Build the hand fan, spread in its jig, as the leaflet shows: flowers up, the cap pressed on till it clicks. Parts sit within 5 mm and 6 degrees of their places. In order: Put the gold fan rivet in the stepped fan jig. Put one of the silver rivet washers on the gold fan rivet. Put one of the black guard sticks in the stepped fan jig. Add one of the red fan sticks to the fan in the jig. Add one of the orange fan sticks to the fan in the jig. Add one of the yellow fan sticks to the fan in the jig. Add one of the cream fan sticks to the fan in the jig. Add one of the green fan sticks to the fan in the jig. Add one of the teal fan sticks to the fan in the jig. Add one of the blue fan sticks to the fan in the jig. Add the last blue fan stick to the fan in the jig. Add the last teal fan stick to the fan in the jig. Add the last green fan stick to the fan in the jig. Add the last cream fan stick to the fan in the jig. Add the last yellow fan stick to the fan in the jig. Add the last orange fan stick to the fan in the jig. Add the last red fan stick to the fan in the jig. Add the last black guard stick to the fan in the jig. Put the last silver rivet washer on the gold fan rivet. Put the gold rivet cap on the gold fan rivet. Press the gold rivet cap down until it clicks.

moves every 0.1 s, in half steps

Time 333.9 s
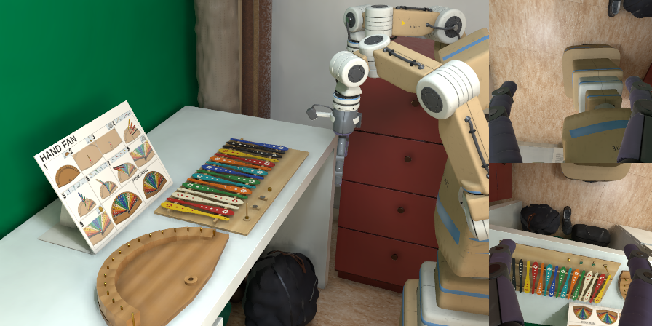C527 R576656647500600500477500403126t500426646i500574647e632601649 L556663565500600500523500597126t500575646i500426647e600602528

R502498500 L502498500
hold
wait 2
L504498499
hold
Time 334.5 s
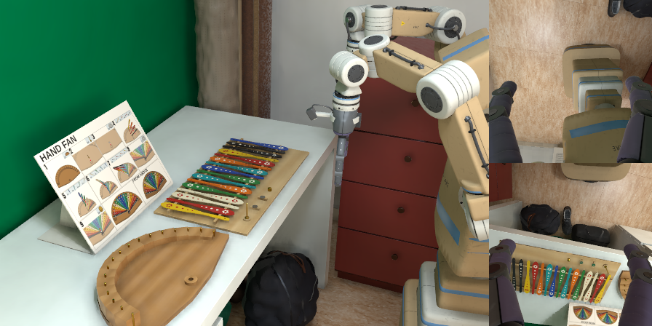C527 R576655647500600500477500403126t500426646i500574647e632601649 L556663565500600500523500597126t500575646i500426647e600602528

hold
hold
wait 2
R504494499 L502494500
R504484499e502486502 L502484498e506486503
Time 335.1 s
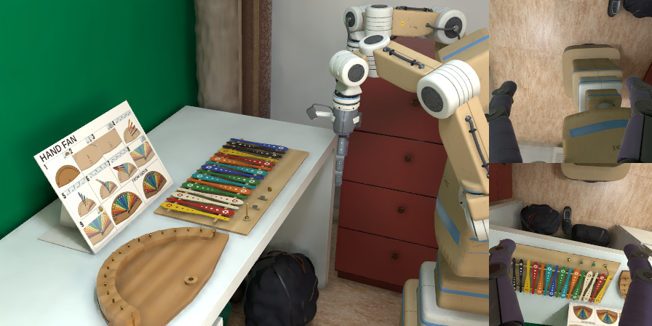C527 R576655647500600500477500403126t500426646i500574647e633601649 L556662565500600500523500597126t500575646i500426647e600602529

R504470499e503470507 L504470499e510468500
R504458499500500502500e504460503 L504456499e510456500
R504448501e510454500 L504448501e515454509
R502444500e514452502 L502444500e516454511
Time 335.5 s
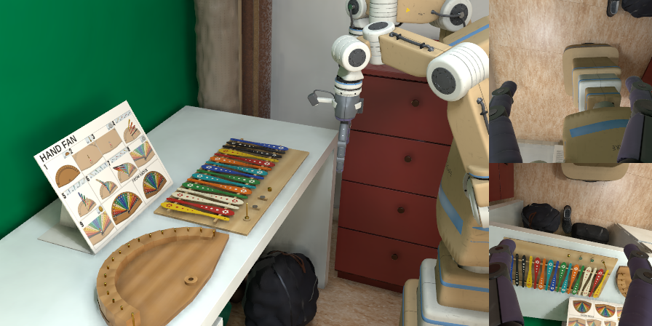C527 R577645647500600500477500403126t500426646i500574647e635593649 L557652565500600500523500597126t500575646i500426647e604593529

R504446499e510454502 L502446500e511454508
R506446499500500502500e506456501 L502450500e508456503
R506446499e504456499 L502454500e504456501
R509444497502500502500e507456497 L502454498e504456501
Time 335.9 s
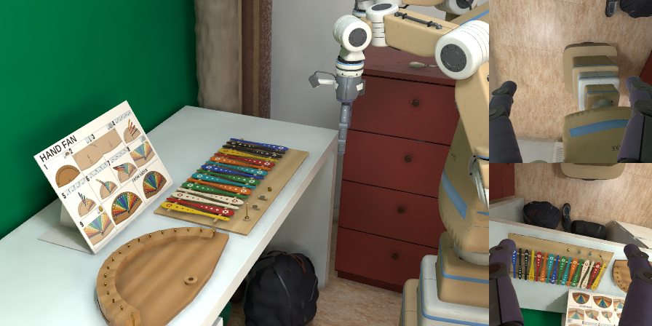C527 R577634647498600500477499403126t500426646i500574647e638582649 L557642565500600500523500597126t500575646i500426647e607583530

R509444497e507454495 L502452498e504456501
R509444497e505456497 L502454498e502456500
R508444499500500502500e505456497 L500454500e502456500
R506444499e505456497 L500454500e504456501
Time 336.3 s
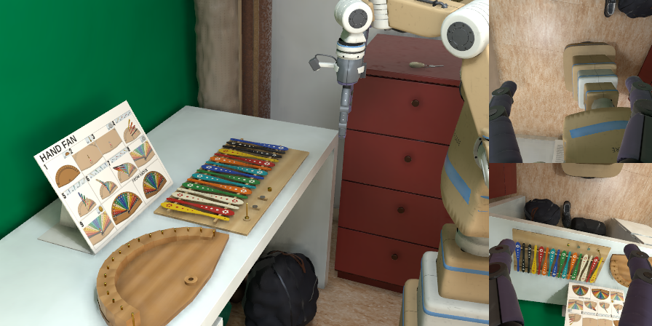C527 R579622647496600500477499403126t500426646i500574647e640572649 L556632565500600500523500597126t500575646i500426647e608572530

R506448499502500500500e501456496 L502456500e502456498
R506458499502500500500e493460495 L502464498e499456494
R504470499e490472500 L502474498e499468494
Le498486498
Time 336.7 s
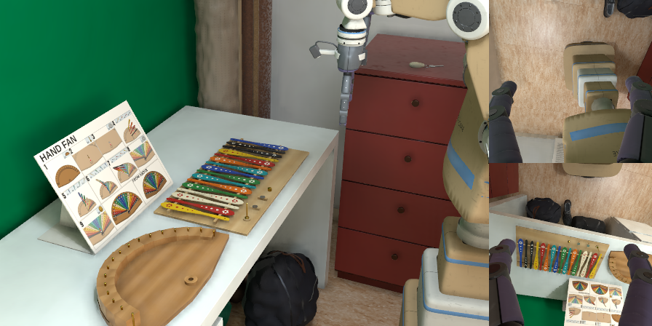C527 R579615646496600501477500403126t500426646i500574647e640563649 L556626565500600500523500597126t500575646i500426647e609563529

hold
hold
hold
hold
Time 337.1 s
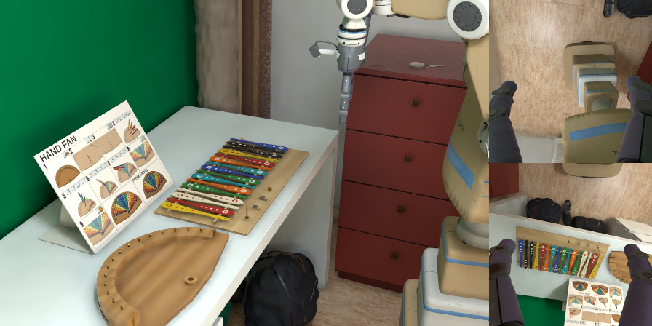C527 R579615646496600501477500403126t500426646i500574647e640563649 L556626565500600500523500597126t500575646i500426647e609563528

hold
B503501505
B509502514
B516503525
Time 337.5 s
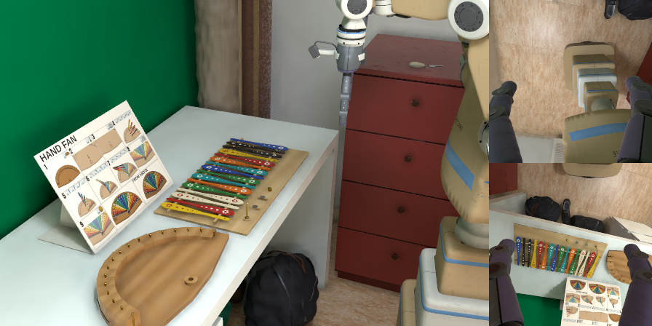C527 R575615644495600501480500402126t500426646i500574647e637563648 L555626562500600500520500598126t500575646i500426647e608563528

B523504535
B528505543
B534506551
B538508558
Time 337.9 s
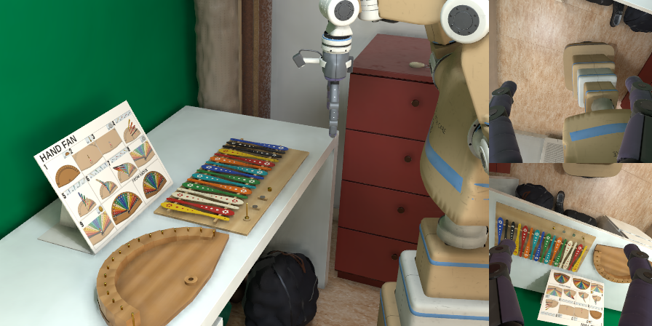C527 R555615633495600500494500400126t500426646i500574647e617563645 L546626549500600500507500600126t500575646i500426647e603563523

B542509565
B544510567
B545510569
B546510571
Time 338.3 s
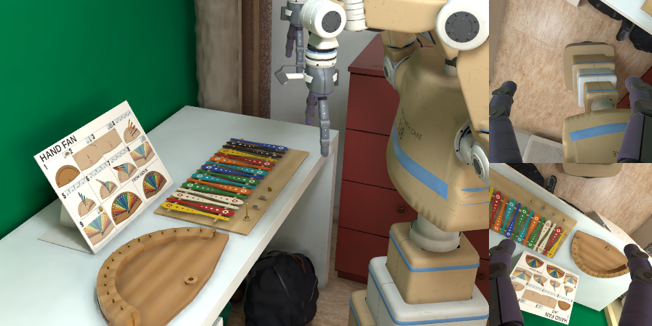C527 R528615611496600499514500401126t500426646i500574647e587563636 L536626526500600500486500599126t500575646i500426647e598563513

B546510571
B543510566
B541509562
B538508558
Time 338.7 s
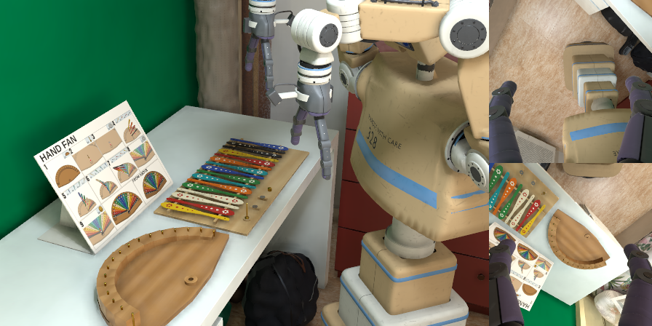C527 R506615585496600499533500405126t500426646i500574647e559563621 L530626503500600500468500595126t500575646i500426647e595563502

B532506550
B528505543
B522504533
B515503523
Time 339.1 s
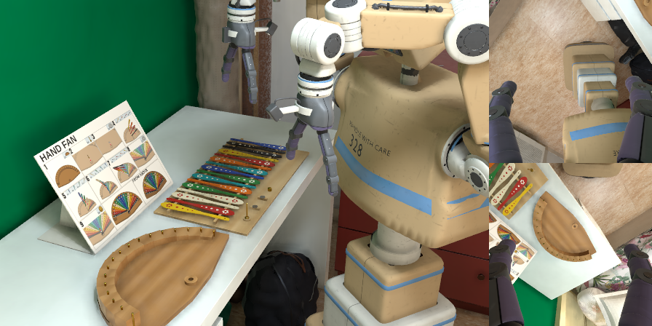C527 R496615567496600498543500410126t500426646i500574647e543563608 L530626489500600500457500590126t500575646i500426647e594563495

B508502513
hold
hold
hold
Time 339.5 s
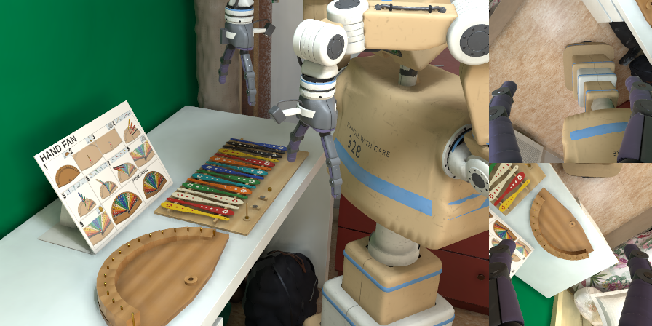C527 R496615565496600498545500411126t500426646i500574647e541563606 L530626488500600500455500589126t500575646i500426647e594563493

hold
hold
hold
hold
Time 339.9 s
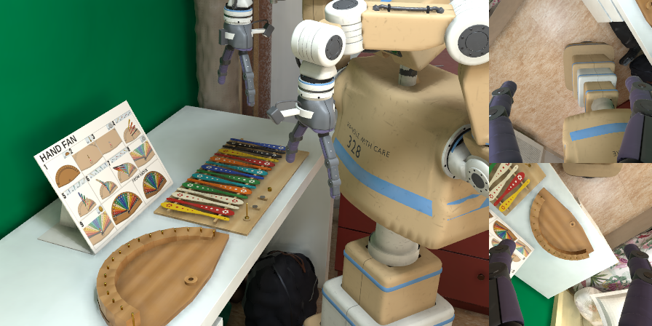C527 R495615565496600498545500410126t500426646i500574647e540563605 L530626488500600500455500590126t500575646i500426647e593563493

hold
R497504506500502500500
R487518518503508496500
R472540534505514493500
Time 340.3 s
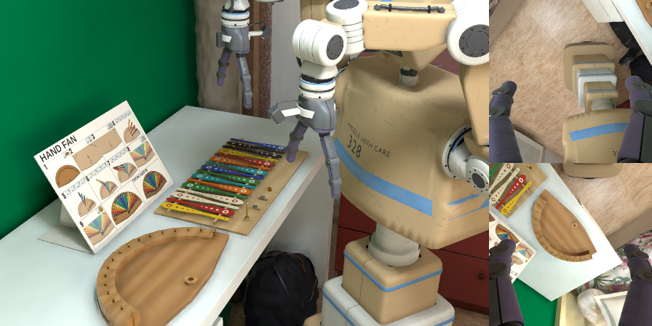C527 R493618568498600500541501409126t500426646i500574647e539563606 L530626488500600500455500590126t500575646i500426647e593563493

R459562548507520493500e440510532
R453584563512524492500e427518548
R452606575512528492500e413530556
R457624584514532492500e401546566
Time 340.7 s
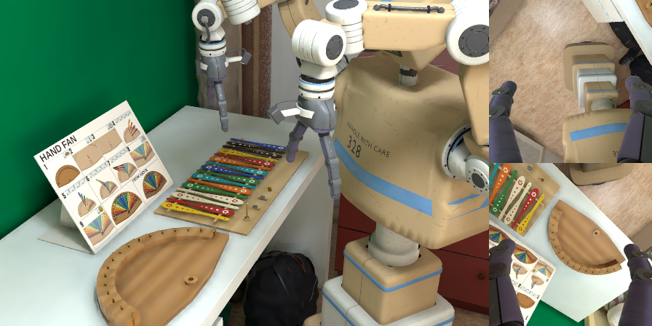C527 R483639582505600507523506403126t500426646i500574647e523567616 L530626488500600500455500590126t500575646i500426647e593563493

R466638590513534494500
R479644588511532498500
R493650586506534501500e413590591
R507646578501534506500e426602597
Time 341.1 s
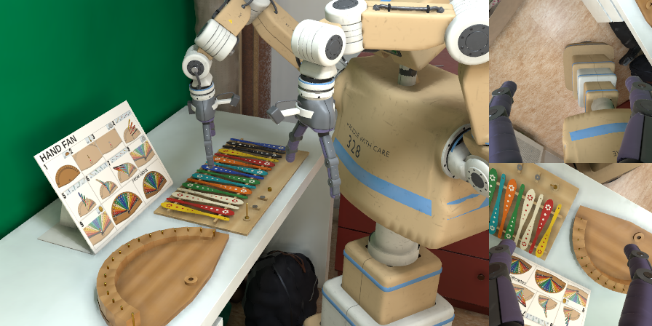C527 R479671600510599512498512401126t500426646i500574647e503582634 L530626488500600500455500590126t500575646i500426647e594563493

R518636572499536508500e445604596
R526616561496534510500e467598588
R532598550494534511500e484590582
R533582542492532513500e497582577
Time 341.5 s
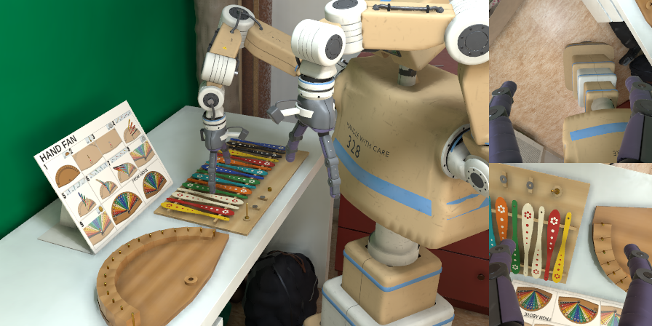C527 R484695613506600506473507404126t500426646i500574647e495603654 L530626488500600500455500590126t500575646i500426647e594563493

R531560532490528510500e507566564
R526544525492524509500e510550548
R519526518495518507500e510534534
R511510508497510504500
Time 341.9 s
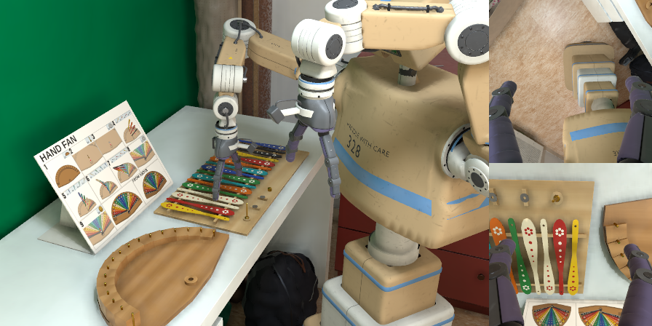C527 R488704618500600500457500410126t500426646i500574647e497615665 L530626488500600500455500590126t500575646i500426647e593563493

R506502501
hold
hold
hold
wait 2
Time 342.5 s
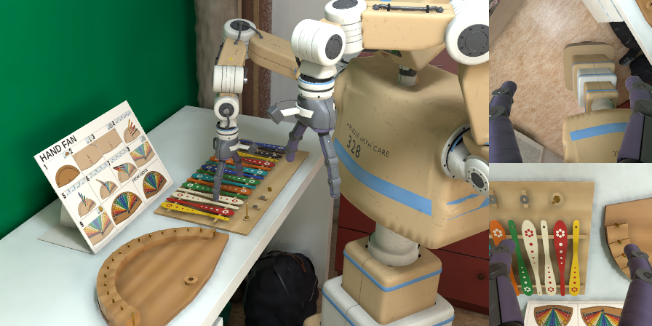C527 R488705618501600500457500410126t500426646i500574647e497615666 L530626488500600500455500590126t500575646i500426647e593563493

R504494499500500502500
hold
hold
Rt500501500i500499500
Rt500512500i500488500
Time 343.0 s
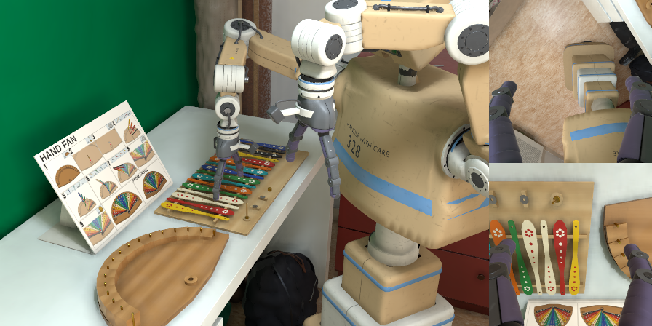C527 R489704618500600500457500410126t500426646i500573647e497615666 L530626488500600500455500590126t500575646i500426647e593563493

R504498499
R506500499t500511499i500489499
R508502501t500507499i500490499
R510502502t500506500i500489500
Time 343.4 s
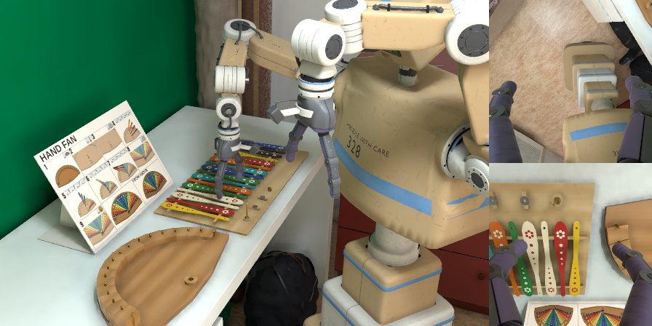C527 R489705618500600500457500410099t500441646i500557646e497615666 L530626488500600500455500590126t500575646i500426647e593563493

R510504500t500505500i500488500
R512506500t500506500i500487498
R512506500t500507500i500488494
R512506500t500508500i500487488
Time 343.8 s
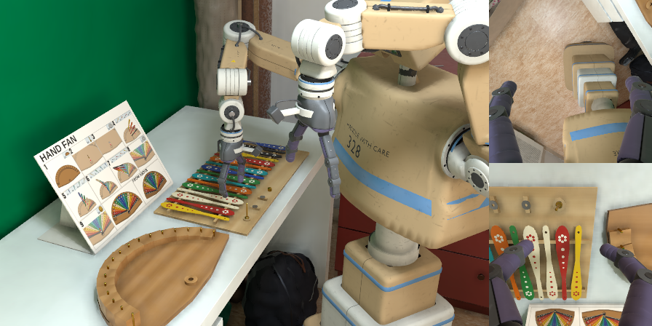C527 R491707618500600500457500410076t500449646i500541643e497616666 L530626488500600500455500590126t500575646i500426647e593563493

R512506500t500508500i500487486
R512506500t500508497i500489490
R512506500t500508493i500490495
R512506502t500509490i500490499
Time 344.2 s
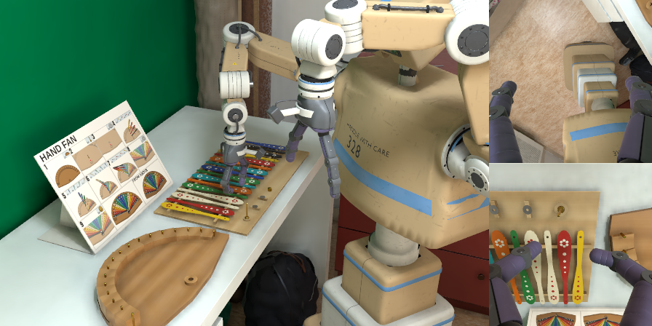C527 R493709618500600500457500410051t500460641i500527631e497617666 L530626488500600500455500590126t500575646i500426647e593563493

R512508502t500512487i500494499
R512508500t500510491i500495500
R512506500t500508495i500497500
R512506500t500506498
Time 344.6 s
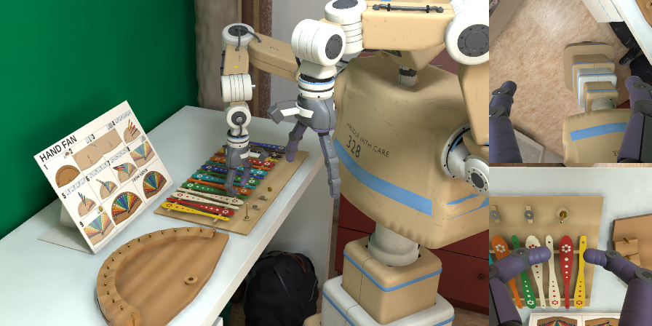C527 R495711619500600500457500410033t500472631i500521631e497619666 L530626488500600500455500590126t500575646i500426647e593563493

R512506500t500505499
R512506500t500506500
R514506502t500504500i500497499
R514508502t500506498i500493497
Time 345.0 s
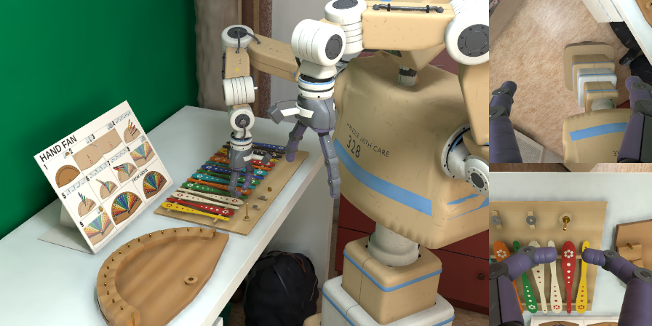C527 R498713619500600500457500410024t500478630i500519630e496620666 L530626488500600500455500590126t500575646i500426647e593563493

R512506500t500500499i500498499
R512506500t500501501i500502501
R512506500t500500501
R512506500i500503501
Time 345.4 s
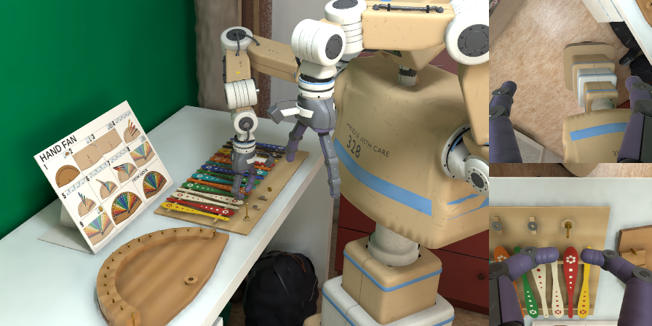C527 R500715619500600500457500410023t500480630i500519631e496621666 L530626488500600500455500590126t500575646i500426647e593563493

R510504500
R508504501
R506502501
R506500499
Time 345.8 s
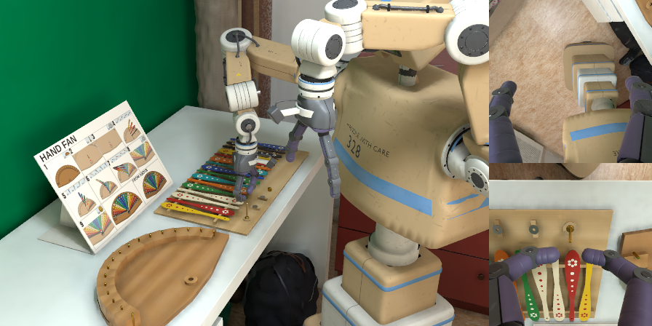C527 R501716619500600500457500410023t500480630i500520631e496622666 L530626488500600500455500590126t500575646i500426647e593563493

hold
R504498499
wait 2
R502504498
R502510498
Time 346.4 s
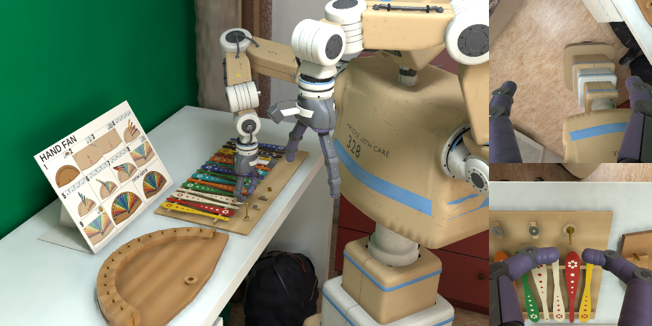C527 R501717619500600500457500410023t500480630i500520631e495623665 L530626488500600500455500590126t500575646i500426647e593563493

R502518498
R502522500
R502524500
R504524501e498524502
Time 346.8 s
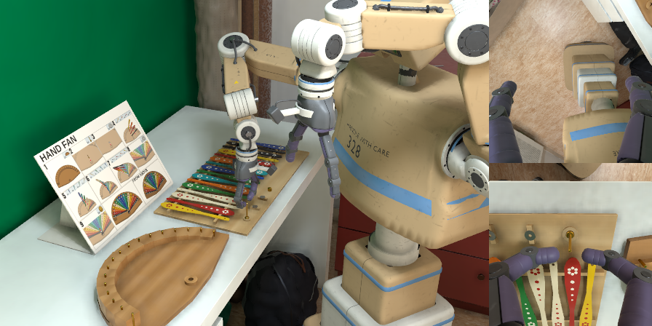C527 R501722619500600500457500410023t500480630i500520631e494625664 L530626488500600500455500590126t500575646i500426647e593563493

R504518501
R502510498500500500500
hold
R502498498
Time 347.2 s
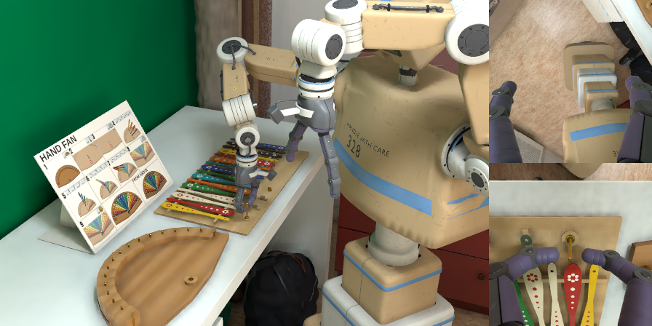C527 R501726619500600500457500410023t500480630i500520631e494628664 L530626488500600500455500590126t500575646i500426647e593563493

hold
hold
Rt500505500i500495500
hold
Rt500505500i500495500
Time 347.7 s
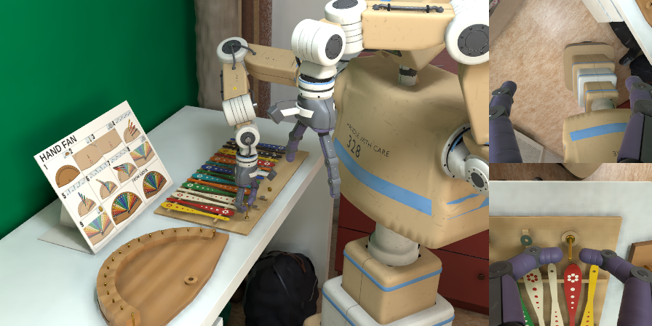C527 R501725619500600500457500410015t500484630i500516631e494628664 L530626488500600500455500590126t500575646i500426647e593563493

Rt500503500i500495500
Rt500502500i500495500
Rt500502500i500495500
Rt500503500i500495500
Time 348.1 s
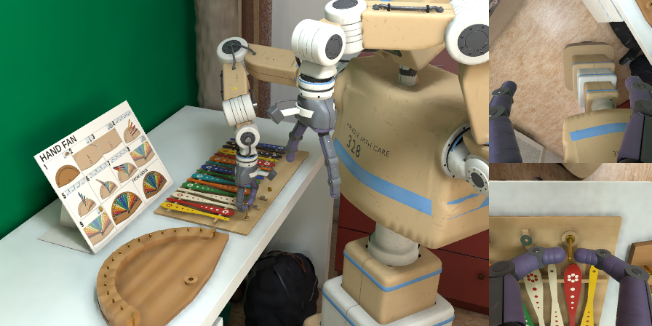C527 R501725619500600500457500410007t500487630i500511631e494628664 L530626488500600500455500590126t500575646i500426647e593563493

Rt500504500i500495500
Rt500504500i500495500
Rt500504500i500495500
Rt500500499i500498498
